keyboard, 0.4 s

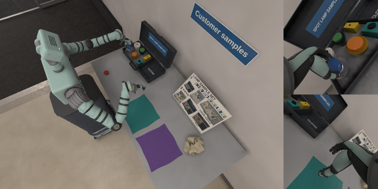R -40 1046 542, 0 100 0, 87 0 50, 66, tips 13 0 105, 18 78 106, 3 78 105. L -154 1089 1090, -4 100 1, -91 -3 -41, 44, tips 13 -11 104, 18 -67 105, 3 -69 106. Base. Camera 1207, -1 90 44, 100 2 0

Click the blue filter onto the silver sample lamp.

L> d1 f12 w2 x15
